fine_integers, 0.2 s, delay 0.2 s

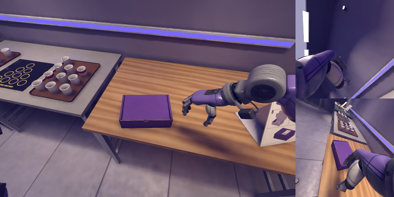R 389 -174 193, -10 1 -99, 65 76 -6, 63, tips 15 8 124, 21 86 125, 4 86 126, -12 86 122. L 437 534 331, 85 43 -30, -35 3 -94, 31, tips 15 -23 124, 21 -70 125, 4 -70 125, -13 -70 121. Base. Head 0 49. Camera 136 1 589, 65 0 -76, 0 -100 0
38880,-17363,19287,-10525,-28529,358,6311,1515,798,12446,2134,8602,12536,427,8616,12567,-1231,8593,12154,43719,53404,33148,-15429,11541,-6201,3140,1467,-2348,12407,2128,-6964,12497,375,-7011,12498,-1280,-7046,12123,0,0,0,14,8600

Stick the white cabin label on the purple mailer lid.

38961,-17413,19240,-10526,-28518,356,6307,1518,790,12445,2133,8586,12536,429,8611,12572,-1230,8609,12155,43805,53367,33124,-15432,11546,-6189,3179,1472,-2272,12412,2131,-6968,12495,380,-6941,12507,-1281,-7084,12110,2232,-1904,-1105,28,8600
